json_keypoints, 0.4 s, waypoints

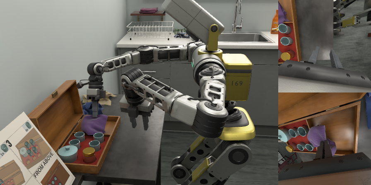R 546 95 870, 0 33 -95, -1 -95 -33, 3. L 309 305 942, -6 -25 -97, -97 26 0, 37. Base. Camera 178 1212 1452, 13 -91 -38, -99 -13 -3
{"right": {"points": [546.3, 55.4, 983.7, 546.2, 105.5, 874.0, 546.1, 83.7, 866.5]}, "left": {"points": [316.6, 334.3, 1058.2, 281.7, 312.0, 942.1, 336.2, 297.3, 942.2]}, "base": [0.0, 0.0, 0.000]}

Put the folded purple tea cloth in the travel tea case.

{"right": {"points": [545.5, 35.7, 963.5, 545.5, 80.6, 851.7, 545.4, 60.8, 845.7]}, "left": {"points": [316.8, 333.8, 1058.7, 281.8, 311.5, 942.6, 336.4, 296.8, 942.8]}, "base": [-0.5, 0.0, 0.000]}
